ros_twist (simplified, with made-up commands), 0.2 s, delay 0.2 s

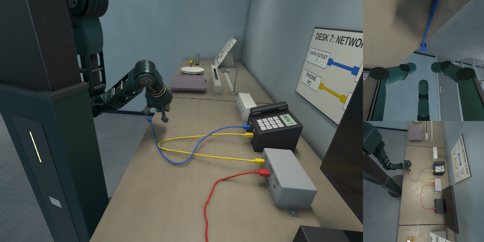R 230 -129 90, 49 54 -68, -41 84 37, 31, tips 0 -24 152, 21 12 153, -20 12 153. Base. Camera -445 -538 434, 82 34 -46, 39 -92 3

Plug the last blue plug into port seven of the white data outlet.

twist: {linear: {x: -0.002, y: -0.001, z: -0.001}, angular: {x: 0.00, y: 0.00, z: 0.00}}
gripper: {position: 0.032}
thumb: {thumb_x: 0.000, thumb_y: 0.000, thumb_z: 0.000}
index: {index_x: 0.000, index_y: 0.000, index_z: 0.000}
middle: {middle_x: 0.000, middle_y: 0.000, middle_z: 0.000}
cmd_vel: {linear: {x: 0.004, y: 0.000}, angular: {z: 0.03}}
